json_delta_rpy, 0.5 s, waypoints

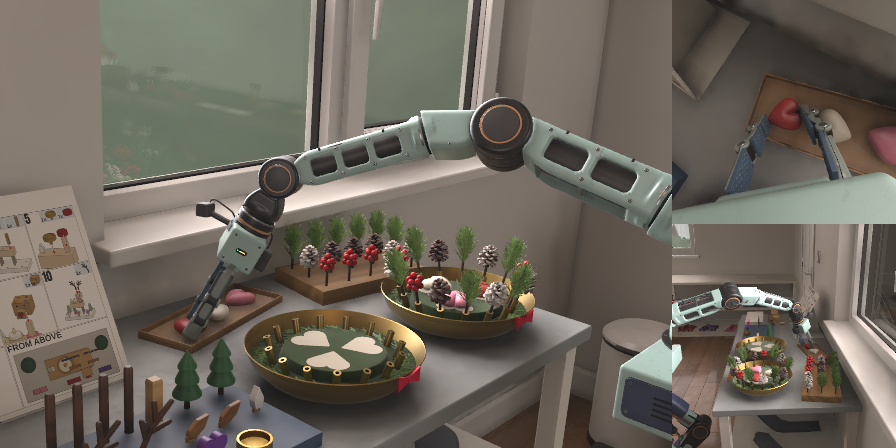R 744 349 30, 32 35 -88, 72 -69 -1, 55. Base. Camera -306 1209 596, 63 -72 -28, -74 -67 6

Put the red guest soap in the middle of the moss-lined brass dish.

{"arm": {"position": {"x": -4.0, "y": -0.6, "z": 29.3}, "rotation": {"roll": 0.0, "pitch": 0.0, "yaw": -3.2}, "grip": 0.38}, "base": {"forward": -0.1, "left": 0.0, "turn_left": 0.0}}
